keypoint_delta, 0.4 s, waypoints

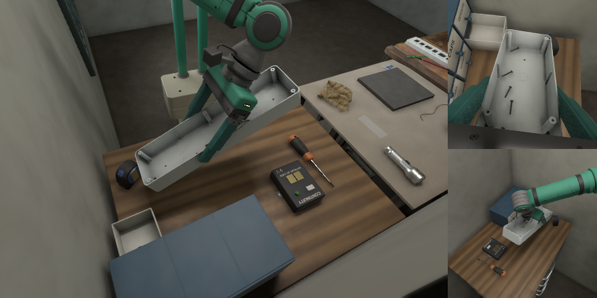R -38 442 360, -47 85 -24, -42 2 91, 102. Camera 613, 5 80 60, 100 -6 0

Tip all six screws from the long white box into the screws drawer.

R485483427509505508514508498
